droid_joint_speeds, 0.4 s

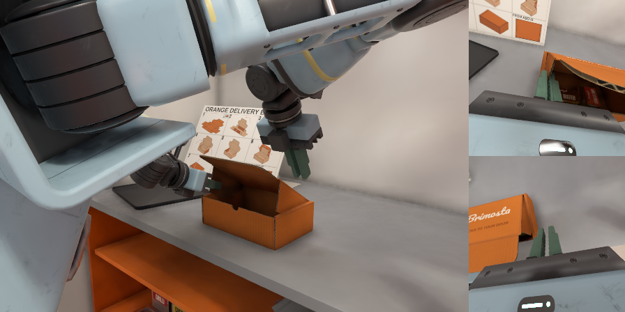R joints 132 32 -115 116 71 -67 85, 518 -125 184, 45 1 -89, 6 -100 2, 8. L joints 109 30 -126 122 0 -89 122, 525 147 98, 92 5 -38, 5 -100 0, 2. Torso joints 443. Base. Camera -78 -561 361, 67 71 -20, 73 -69 -1

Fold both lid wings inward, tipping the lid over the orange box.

[-0.02, -0.26, 0.24, -0.60, 0.95, -0.30, -0.62, 1.00, 0.00, 0.00, 0.00, 0.00, 0.00, 0.00, 0.00, 1.00, 0.000, 0.000, 0.000, 0.000]
